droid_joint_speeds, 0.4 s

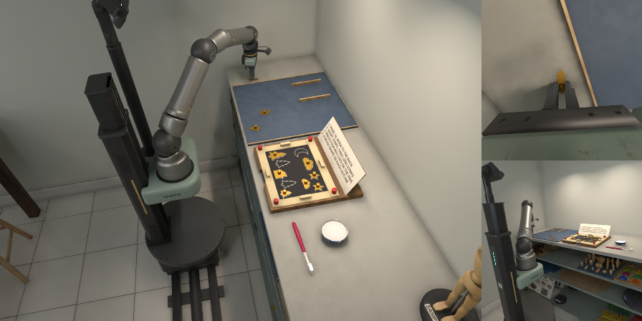R joints -38 39 13 72 -8 70 69, 472 440 17, 0 0 -100, -31 -95 0, 11. Torso joints 280. Base. Camera 232 -1123 1010, 6 70 -71, 98 -16 -8

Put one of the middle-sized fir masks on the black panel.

[0.01, -0.05, 0.00, -0.04, 0.01, 0.08, -0.03, 1.00, 0.000, 0.000, 0.000, 0.000]
